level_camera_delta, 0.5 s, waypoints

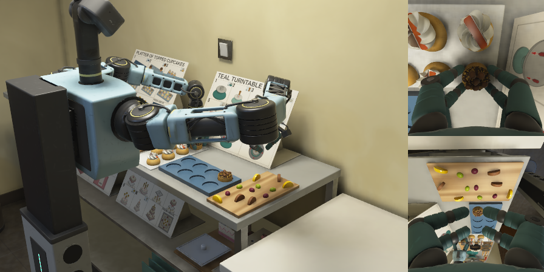R 163 608 1388, -18 96 21, -75 0 -66, 18, tips 19 -17 109, 19 17 109, -19 17 109, -19 -17 109. L -40 749 1780, 0 100 0, 75 0 66, 37, tips 19 26 131, 19 -27 131, -19 -24 131, -19 24 131. Base. Camera 774, -1 37 93, 100 1 0

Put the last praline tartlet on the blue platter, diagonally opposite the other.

R500500500500500500501t500500500i500500500m500500500r500500500 L489455474500500500483t500495499i500506498m500502499r500498499 B500500500
